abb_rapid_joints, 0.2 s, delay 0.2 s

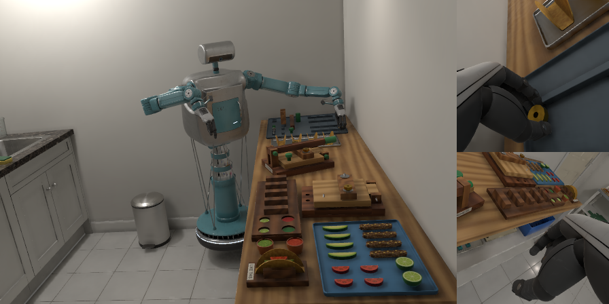R joints 96 69 -77 100 -109 70 -129, 563 -375 207, 3 16 -99, 97 -25 -1, 29, tips 15 17 124, 15 77 125, 6 43 74. L joints 57 57 -36 46 92 -64 -55, 557 542 20, 0 0 -100, -89 46 0, 24, tips 15 -26 125, 24 -64 126, 6 -66 126. Torso joints 300. Base. Camera 2193 -1358 734, -80 52 -31, 57 81 -11
T_ROB_R: MoveAbsJ [96.0,68.6,-76.9,99.8,-109.4,70.2,-129.4], vmax, fine, tool0;
T_ROB_R: g_MoveTo 28.5;
T_ROB_R: Set_thumb [14.5,16.9,124.2];
T_ROB_R: Set_index [14.8,77.5,125.4];
T_ROB_R: Set_middle [6.2,43.2,73.7];
T_ROB_L: MoveAbsJ [56.5,56.6,-35.6,46.4,91.6,-63.9,-54.8], vmax, fine, tool0;
T_ROB_L: g_MoveTo 24.3;
T_ROB_L: Set_thumb [15.2,-25.6,125.2];
T_ROB_L: Set_index [23.8,-63.7,126.4];
T_ROB_L: Set_middle [6.2,-66.0,125.9];
Set_torso [299.6];
Set_base [0.0,0.0,0.0];

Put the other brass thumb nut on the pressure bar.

T_ROB_R: g_MoveTo 28.2;
T_ROB_R: Set_thumb [14.6,17.3,124.2];
T_ROB_R: Set_middle [6.2,43.3,73.9];
T_ROB_L: MoveAbsJ [56.5,56.5,-35.6,46.3,91.6,-63.9,-54.8], vmax, fine, tool0;
T_ROB_L: g_MoveTo 7.2;
T_ROB_L: Set_thumb [16.2,-39.9,121.2];
T_ROB_L: Set_index [22.8,-58.0,124.3];
T_ROB_L: Set_middle [6.3,-60.7,123.8];
Set_base [0.1,-0.1,0.0];
